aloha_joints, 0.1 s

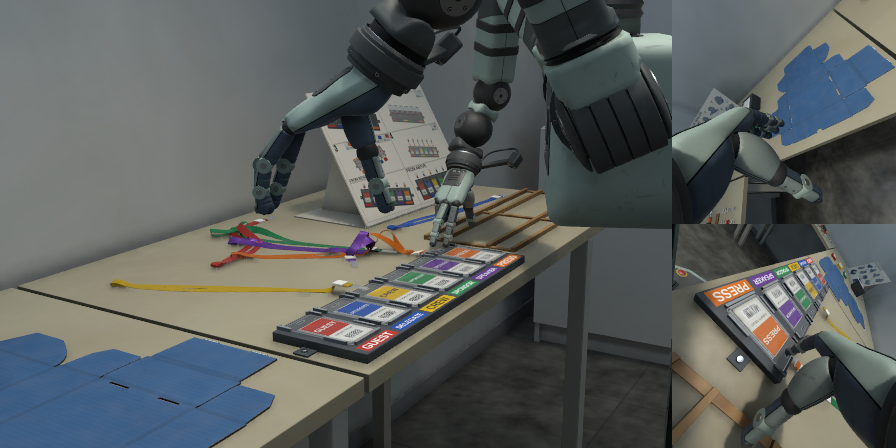R joints 150 38 -49 129 -30 -23 -120, 266 -352 32, -3 -4 -100, 37 93 -5, 81, tips 11 -23 97, 12 86 105, 4 120 94, -8 34 55. L joints 155 2 -86 120 -71 -21 -35, 328 456 271, 0 0 -100, -100 0 0, 81, tips 13 10 103, 18 -89 104, 3 -90 105, -11 -90 102. Torso joints 664. Base. Camera 174 1155 427, 20 -95 -24, -98 -20 -2
[2.698, 0.038, -1.497, 2.100, -1.239, -0.367, -0.610, 1.00, 0.013, 0.010, 0.103, 0.018, -0.089, 0.104, 0.003, -0.090, 0.105, -0.011, -0.090, 0.102, 2.624, 0.671, -0.859, 2.254, -0.528, -0.409, -2.095, 1.00, 0.011, -0.023, 0.097, 0.012, 0.086, 0.105, 0.004, 0.120, 0.094, -0.008, 0.034, 0.055, 0.664, 0.000, 0.000, 0.000]

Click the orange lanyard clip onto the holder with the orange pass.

[2.698, 0.038, -1.497, 2.102, -1.238, -0.365, -0.612, 1.00, 0.013, 0.010, 0.103, 0.018, -0.089, 0.104, 0.003, -0.090, 0.105, -0.011, -0.090, 0.102, 2.655, 0.649, -0.870, 2.258, -0.521, -0.431, -2.082, 1.00, 0.011, -0.024, 0.097, 0.012, 0.085, 0.105, 0.004, 0.120, 0.094, -0.008, 0.034, 0.055, 0.665, 0.000, 0.000, 0.000]
